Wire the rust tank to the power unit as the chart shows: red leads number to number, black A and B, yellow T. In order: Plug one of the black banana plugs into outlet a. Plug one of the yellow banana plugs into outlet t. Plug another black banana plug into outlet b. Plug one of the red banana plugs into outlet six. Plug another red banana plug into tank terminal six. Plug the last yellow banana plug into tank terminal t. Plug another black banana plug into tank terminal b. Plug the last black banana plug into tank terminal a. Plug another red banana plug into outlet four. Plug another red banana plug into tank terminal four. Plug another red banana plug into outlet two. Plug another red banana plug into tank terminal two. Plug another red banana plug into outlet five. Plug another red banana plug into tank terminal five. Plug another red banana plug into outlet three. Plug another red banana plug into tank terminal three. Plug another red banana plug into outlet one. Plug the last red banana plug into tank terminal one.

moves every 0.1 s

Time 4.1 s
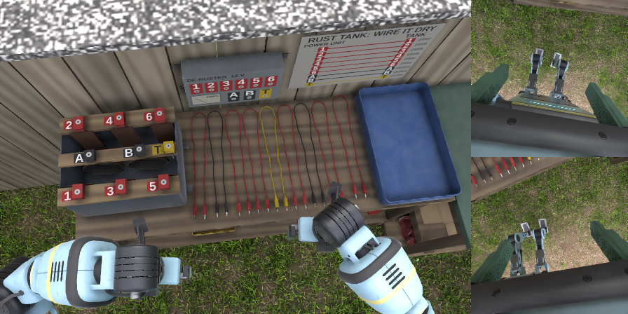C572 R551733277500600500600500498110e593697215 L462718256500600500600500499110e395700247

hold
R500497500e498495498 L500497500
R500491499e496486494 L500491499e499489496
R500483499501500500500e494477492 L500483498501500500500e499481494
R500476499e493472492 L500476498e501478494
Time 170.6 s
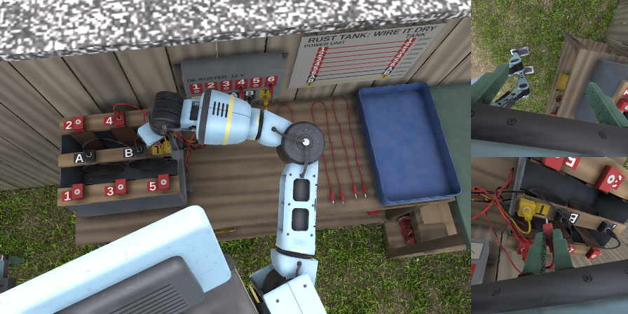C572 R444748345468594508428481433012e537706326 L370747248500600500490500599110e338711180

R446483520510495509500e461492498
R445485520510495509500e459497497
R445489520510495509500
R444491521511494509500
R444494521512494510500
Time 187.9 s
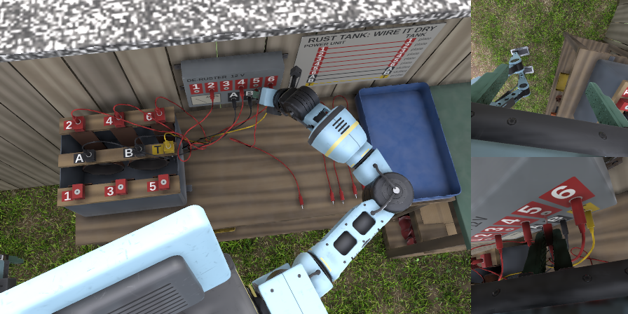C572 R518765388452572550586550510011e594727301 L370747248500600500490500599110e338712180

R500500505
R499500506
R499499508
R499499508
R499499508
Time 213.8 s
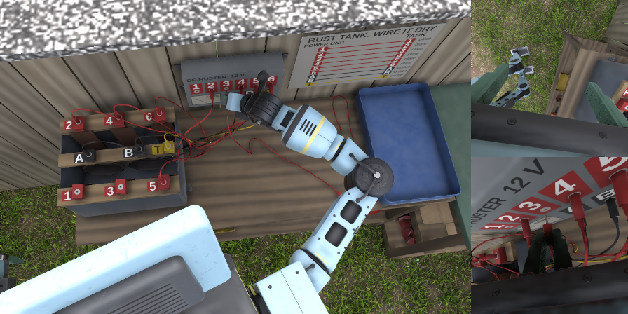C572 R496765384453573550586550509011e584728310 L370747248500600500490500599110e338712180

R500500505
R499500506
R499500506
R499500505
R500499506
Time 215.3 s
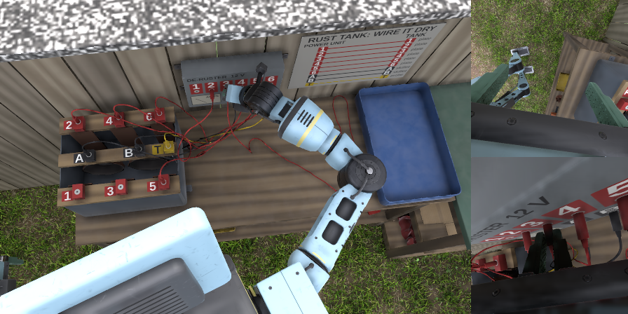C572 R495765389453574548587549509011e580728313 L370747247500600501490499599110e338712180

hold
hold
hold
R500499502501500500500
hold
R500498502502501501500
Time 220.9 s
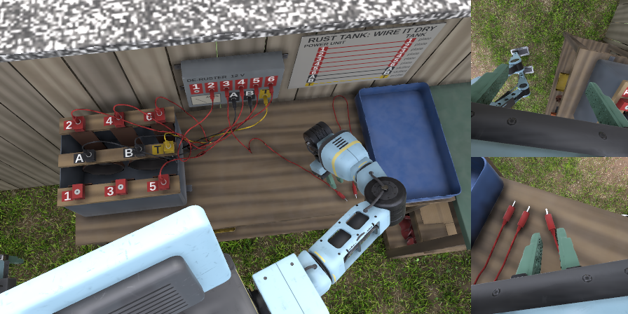C572 R589817331543576451425500434022e596735299 L370747247500600500490500599110e338712180

R507510491500496500500
R511515487500494501500
R512517486501493501500
R509516490501495500500
R505514494500498500500
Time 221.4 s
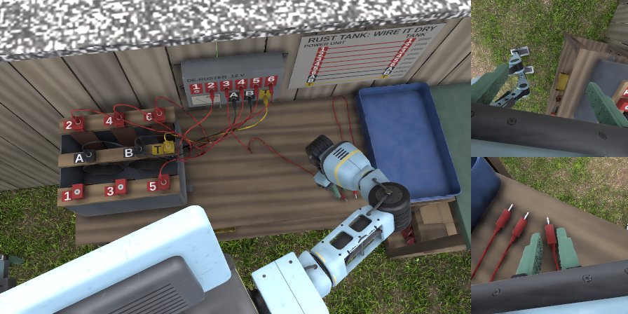C572 R594825325547577456432500427022e598735295 L370747247500600500490500599110e338712180

R503511497
R501507499
R500504500
hold
hold
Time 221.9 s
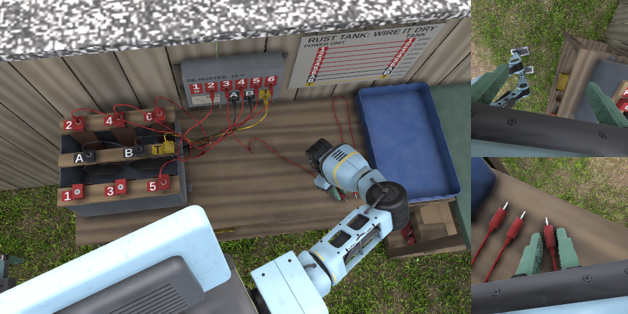C572 R595828324547577456432500426022e597736296 L370747248500600500490500599110e338712180

hold
R500500500500500500478
hold
hold
hold
R500497500
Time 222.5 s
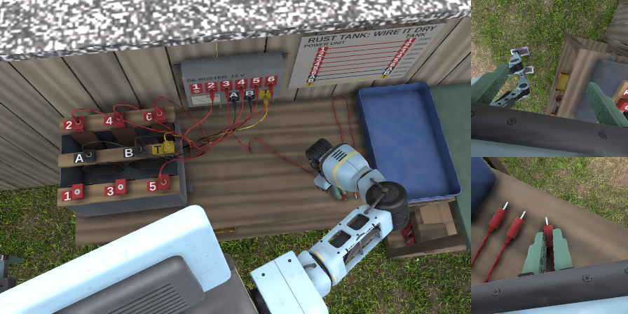C572 R595828324547577456432500426012e597736296 L370747248500600500490500599110e338712180

R500492500
R499483500501499502500
R498472500501498506500
R494462499501498512500
R487454498502496519500
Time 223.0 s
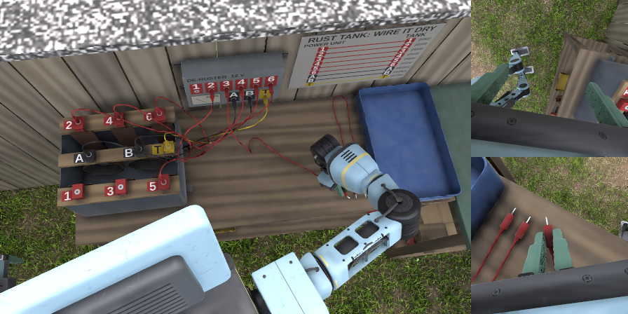C572 R593816325541582459434495425012e603732289 L370747248500600500490500599110e338712180

R478451499503495523500
R470452499504495524500
R464455498504496524500e510498477
R458457498504496522500e506503485
R454459498503496521500
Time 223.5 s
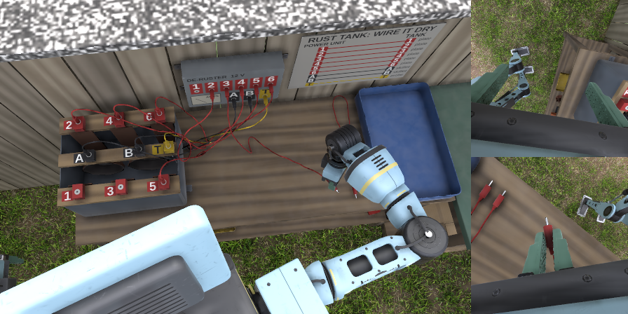C572 R577790324506595468448476418012e610728274 L370747247500600500490500599110e338712180

R452462498503496519500
R450466498503497518500
R447467499504497517500
R446469499504497516500
R446471498503498515500
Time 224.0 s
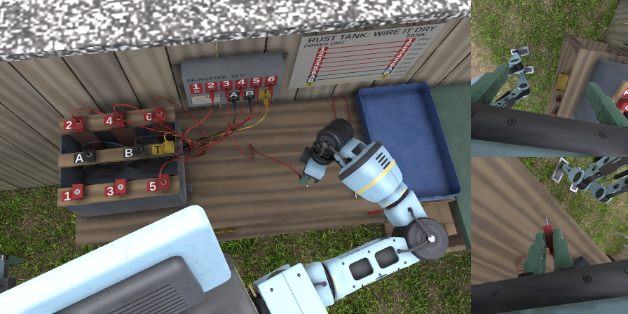C572 R549771323477594475464468413012e610728276 L370747247500600500490500599110e338712180

R444472498503498514500
R443473498504498513500
R444475498504498513500
R444476498504498512500
R443478498504498512500
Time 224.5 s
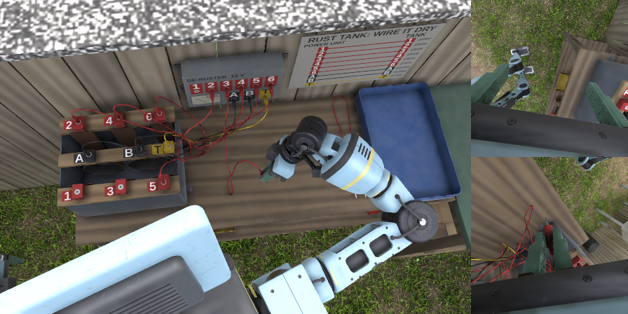C572 R519757321456588480476467409012e604726287 L370747247500600500490500599110e338712180

R442479498504498511500
R441481499504498510500e477493532
R441482499505498510500e475490531
R441484498505498509500e472489531
R442486498505498508500e467490531
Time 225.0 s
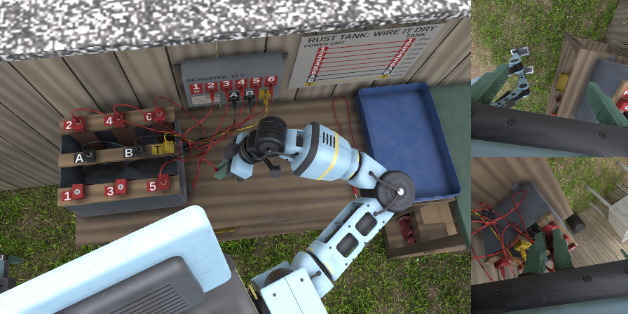C572 R487746320442580485486471405012e591722304 L370747248500600500490500600110e338712180

R441487499505498508500e465492530
R441488499505498508500e462491528
R441491499505498508500e458492526
R440493499506497507500e457492524
R440497499507497507500
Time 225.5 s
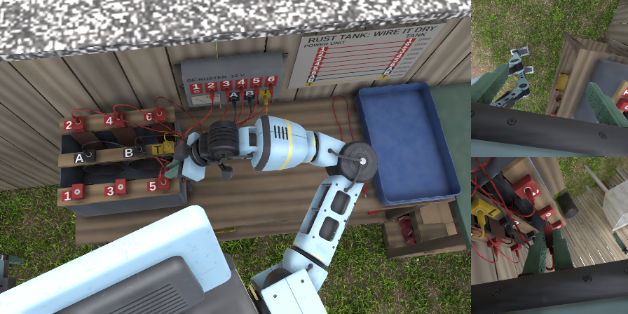C572 R458740318433573488493478403012e568717320 L370747248500600500490500599110e338712180

R440502498507497507500
R443507498508496506500
R445515499508495506500
R453524500508494505500e461507508
R465532501508494504500e471511505
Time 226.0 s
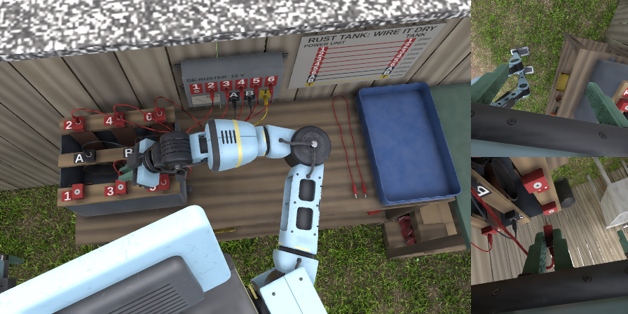C572 R427744317426566491504491400012e543718327 L370747247500600500490500599110e338712180

R477534502507495504500
R487534504504497502500
R492526504
R495517503
R497509502
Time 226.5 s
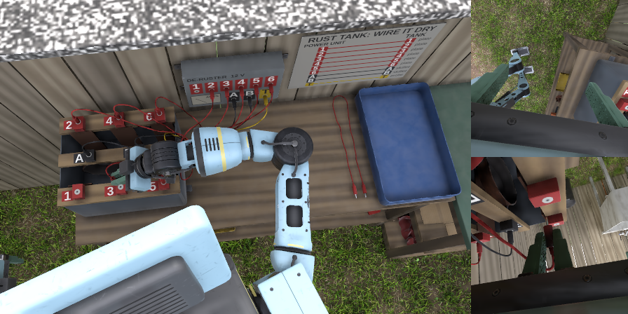C572 R417760318424564492511500401012e537725328 L370747248500600500490500599110e338711180

R499504501
hold
hold
hold
hold
R501501500
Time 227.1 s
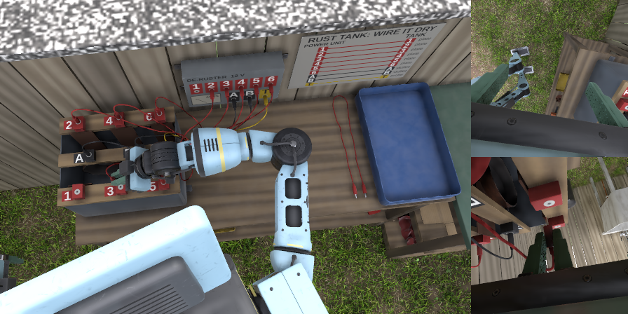C572 R417761318424564492511500401012e536726328 L370747248500600500490500599110e338711180

R501501499
R502502498
R502503498
R502504497
R503504497501500501500
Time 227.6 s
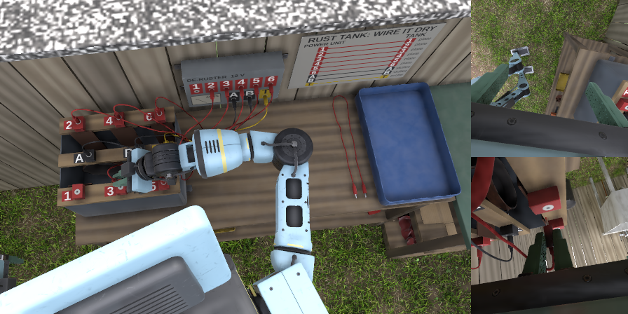C572 R418763317424564492511500401012e537726328 L370747248500600500490500599110e338711180

R503504498
R502504498
R501505498
R500505499
R500505500
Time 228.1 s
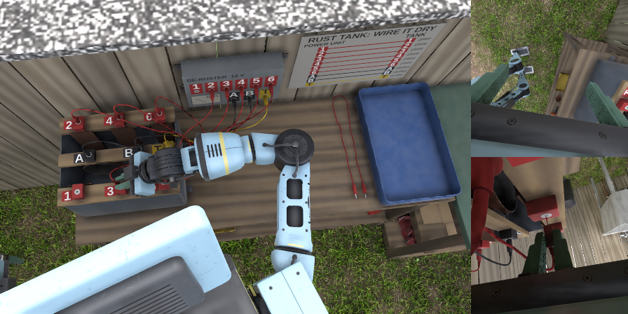C572 R419765316423563492511501401012e538728328 L370747248500600500490500599110e338711180

R500505501
R500506500
R501507501500500499500
R501507501
R501509501
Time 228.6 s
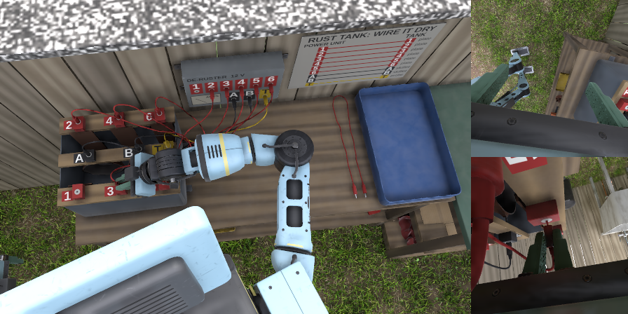C572 R419767316423563492511500401012e539729328 L370747247500600500490500599110e338711180

R501509501
R501510501
R501511501
R501513501
R501514501
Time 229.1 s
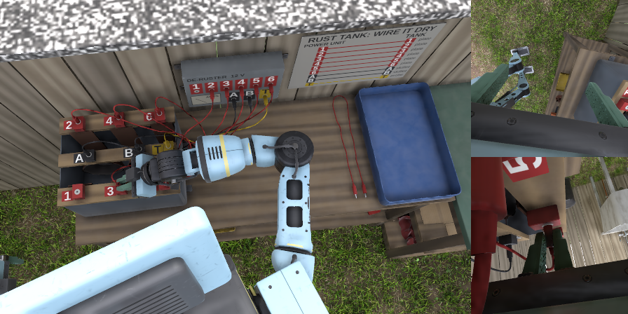C572 R419769316422562492511501401012e539731328 L370747247500600500490500599110e338711180

R501512501
R501513501
hold
R499501501500500500500
R500501501500500498500
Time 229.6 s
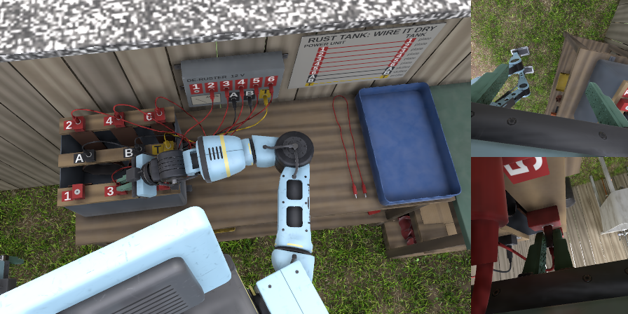C572 R419769316422562492511501401012e539731328 L370747247500600500490500599110e338711180

hold
hold
hold
hold
R501500501500500499500
R501498501
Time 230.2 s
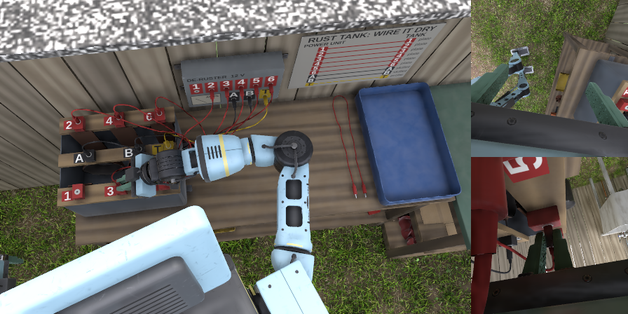C572 R419769316423563491511500401012e539731328 L370747247500600500490500599110e338711180

hold
hold
R501498501500500500511
hold
hold
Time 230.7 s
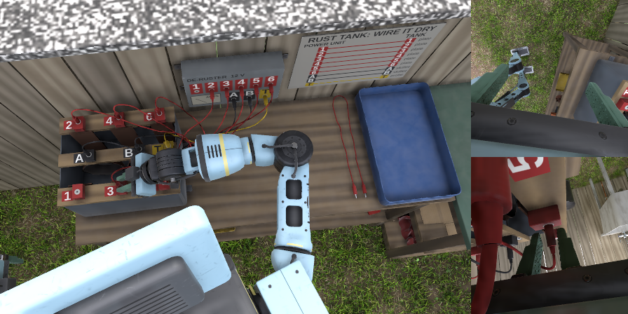C572 R419769316423563491511500401023e539730328 L370747248500600500490500599110e338711180

hold
R500499500
R503496500
R508491501
R514482501499502498500
R520474502498504496500
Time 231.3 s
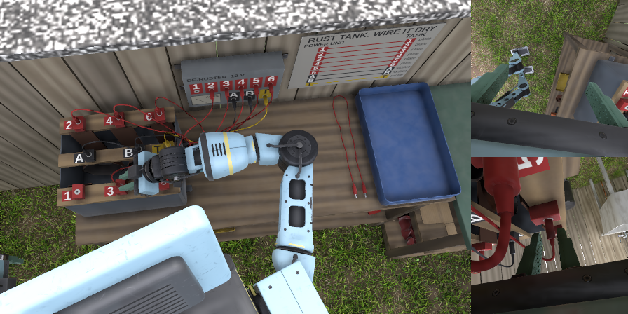C572 R422764317424564492510499401023e542728328 L370747248500600500490500599110e338711180

R528467503495507493500
R534464504491510490500e521470494
R543467506489512488500e525473492
R551474507489513487500e532479489
R556484507490512487500
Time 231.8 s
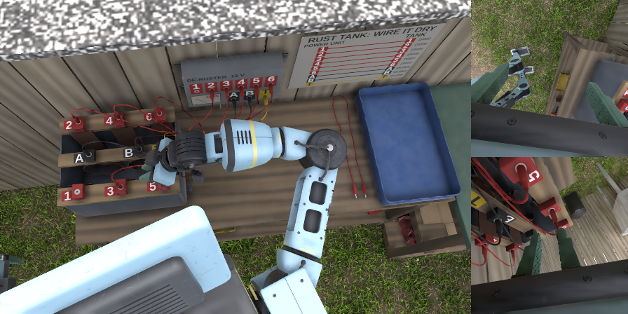C572 R443747320436576495489484402023e556716324 L370747247500600500490500599110e338711180

R558488508491511488500
R561498509491511488500
R561500509491510489500
R561505509492509490500
R561508509492509490500
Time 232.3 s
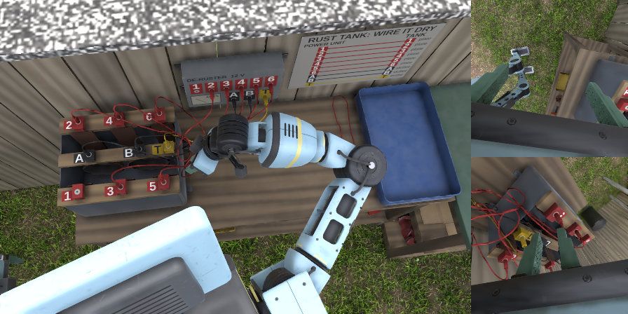C572 R476745325451587494466474410023e577716314 L370747247500600500490500599110e338711180

R561510509492509490500
R560512509493509491500
R559514508493508491500
R558516508493508491500
R558518508493508492500
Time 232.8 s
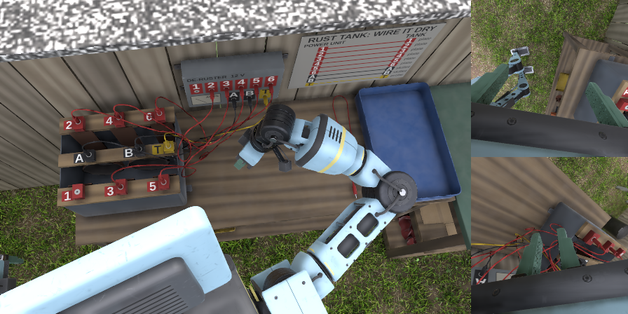C572 R509752329464593488447470421023e594721300 L370747247500600500490500599110e338711180

R558518508493508492500
R558520508493508491500
R557521508494508491500
R556523508494508491500
R555524507494508492500e510508483
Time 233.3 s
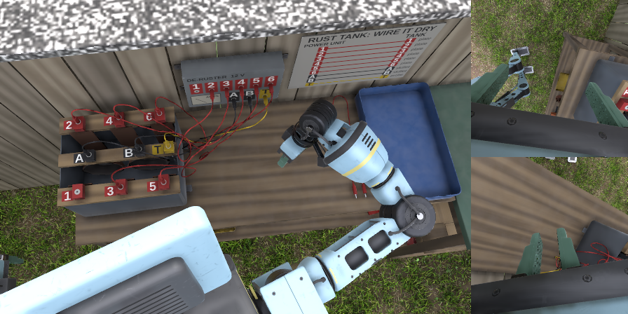C572 R540763334476595481431470434023e604725287 L370747247500600500490500599110e338711180

R555525507494508492500e508508486
R555526506493508491500e506507488 L500500500e499502501
R554527506493508491500 Le500498499
R551529506493508491500
R551531505493509491500
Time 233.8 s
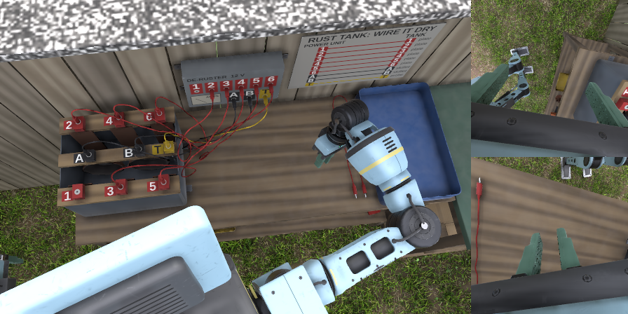C572 R569777337487595472418474450023e607728281 L370747248500600501490499599110e338711180

R551533505493509490500
R548535504493509490500
R545538503493510489500
R543541502492511488500
R539543501491512488500
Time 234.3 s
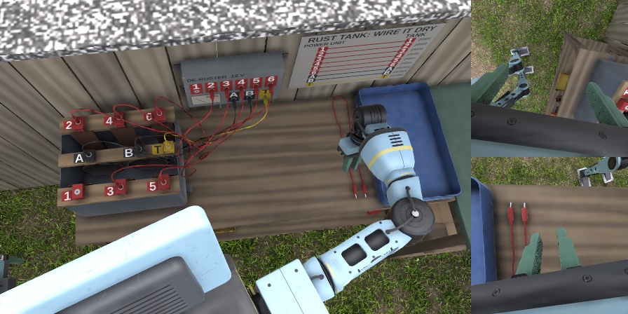C572 R596797339498591459406485470023e604729286 L370747247500600501490500599110e338712180

R531543499491512488500
R523541498492511488500e481510527
R513531498494508490500e483509522
R506519499496505493500e487506515
R502510498
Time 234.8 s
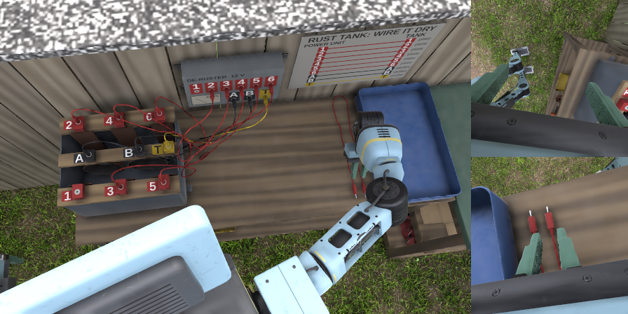C572 R607816337506584446401500489023e596734299 L370747248500600500490500599110e338712180

hold
hold
R500506495
R500512490
R501517486500499500500
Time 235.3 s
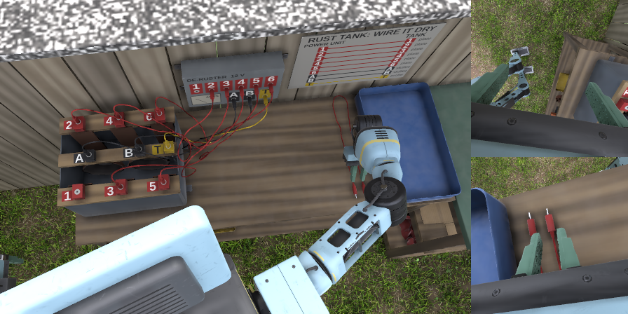C572 R607819335506584446401500489023e596734298 L370747248500600500490500599110e338712180

R501519485
R501517489501499501500
R501514494
R500510497
R500508499
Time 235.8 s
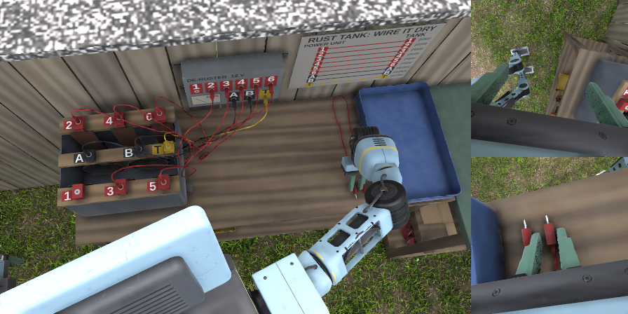C572 R607827330507584446401499487023e597736297 L370747248500600500490500599110e338712180

hold
hold
hold
R500500500500500500478
hold
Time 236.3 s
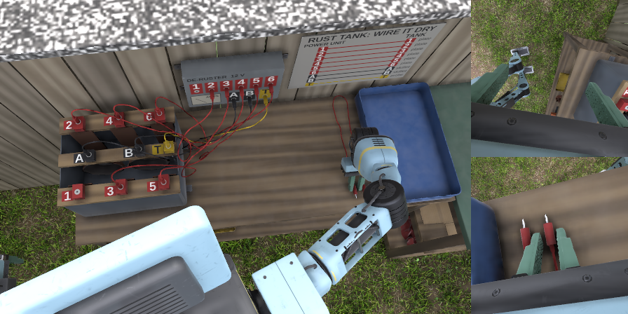C572 R607828330506584446401499487014e596736297 L370747248500600500490500599110e338712180

hold
hold
R499498499
R496494499
R493486499500499500500
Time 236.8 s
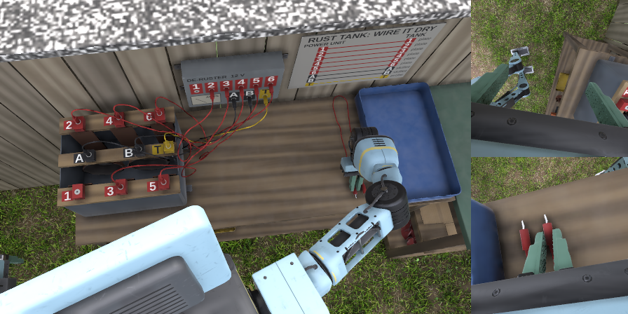C572 R606826330507584446401500487011e597736297 L370747248500600500490500599110e338712180

R489478498501496501500
R484472497503490503500
R480469497506483506500
R474467499507478508500
R469467501508474508500
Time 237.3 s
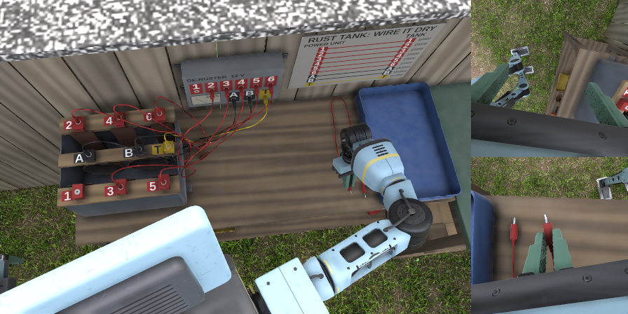C572 R595810329513590458409494458011e606730284 L370747247500600500490500599110e338712180

R463468503508473507500
R458468504507472507500
R455469505506472506500
R453471506505472505500
R452473507504473505500
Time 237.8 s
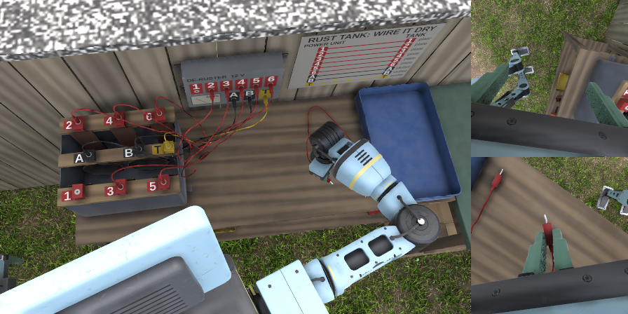C572 R574794331519596477440493420011e607728281 L370747247500600500490500599110e338712180

R450474508505474505500
R449476509505474505500
R449477510504474505500
R448478511504473505500
R448479511505473505500e479492530
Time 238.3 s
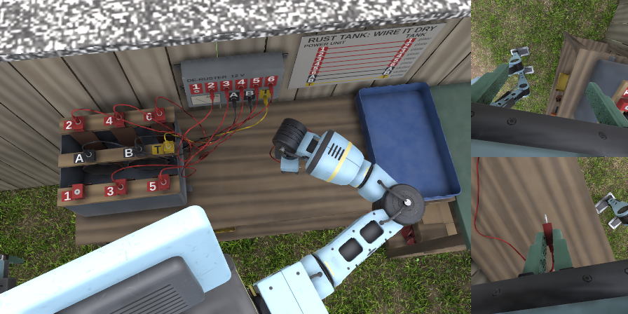C572 R543780337517599498493499400011e600727294 L370747248500600500490500599110e338712180

R447480512505473505500
R447480514506473505500
R446482514506473505500
R447482516507472506500
R448484517508472506500
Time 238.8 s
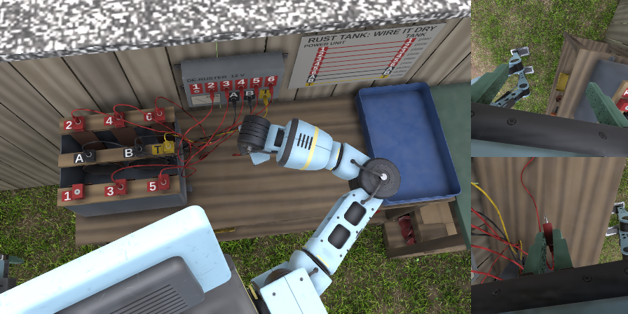C572 R513769345504599515544512411011e585723309 L370747248500600500490500599110e338711180

R449486518510472506500
R451488519511472506500e478494515
R454489521511473506500e481494512
R458492522513474506500
R462495523514474506500
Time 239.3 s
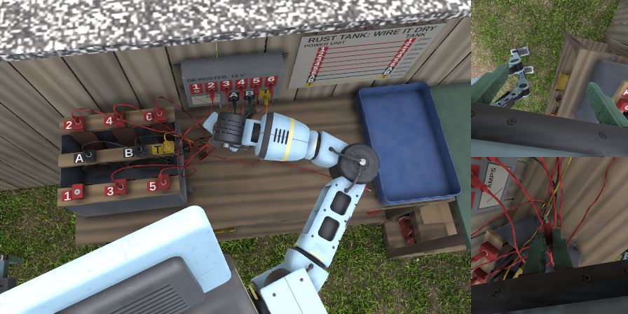C572 R488763355482593533579534449011e573720317 L370747248500600500490500599110e338711180

R467497524516474506500
R472499526518475506500
R478503527518478505500
R483505528518480504500
R487506528516484503500
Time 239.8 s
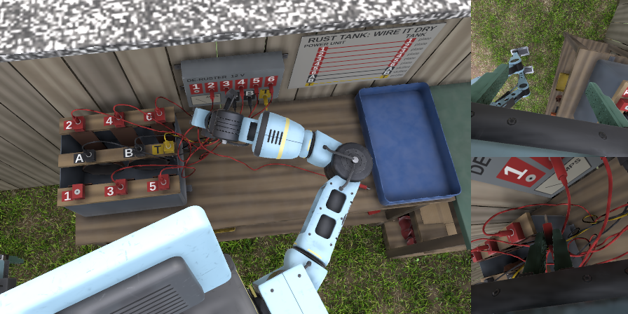C572 R474764369457577547587549500011e571724319 L370747248500600500490500599110e338711180

R491505527511490502500e499504501
R493503522506495502500
R495501515
R497501508
R500501503
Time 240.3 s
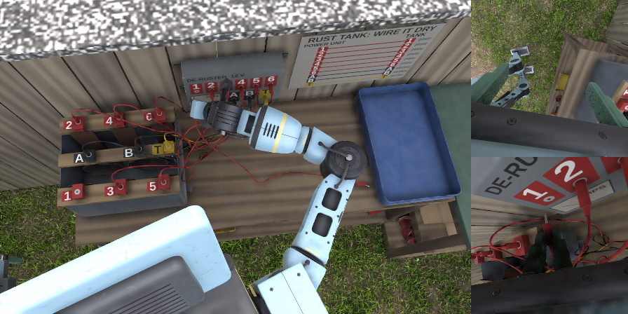C572 R471765378452572550586550510011e569726320 L370747248500600500490500599110e338712180

hold
hold
hold
hold
hold
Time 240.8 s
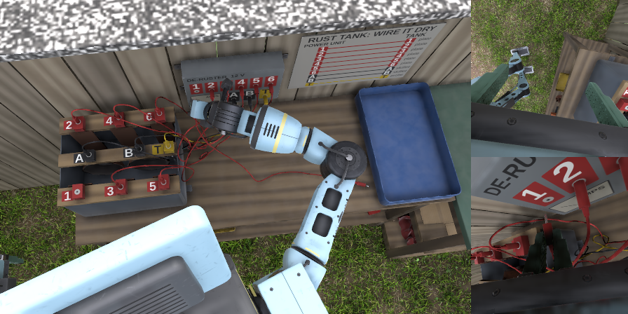C572 R471765378452572550586550509011e569726320 L370747248500600500490500599110e338712180

hold
hold
R500500501
R501500502
R501500503
R502500504
